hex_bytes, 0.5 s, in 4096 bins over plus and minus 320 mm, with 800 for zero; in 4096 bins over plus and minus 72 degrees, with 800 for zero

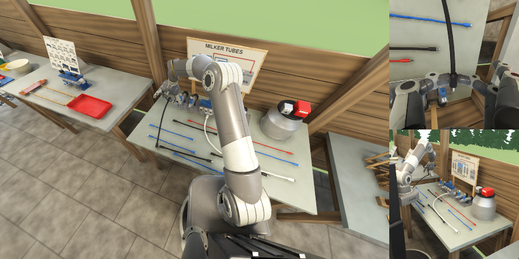R -188 662 703, -30 95 12, -88 -33 35, 10, tips 0 -19 156, 30 95 176, 0 15 159, -30 95 176. Base. Head 2 56. Camera 863, 0 83 56, 100 0 0

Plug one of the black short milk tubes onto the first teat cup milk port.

6AC6EAAE977E7E0805FFF800800800800800800800800800800800800800800800800800
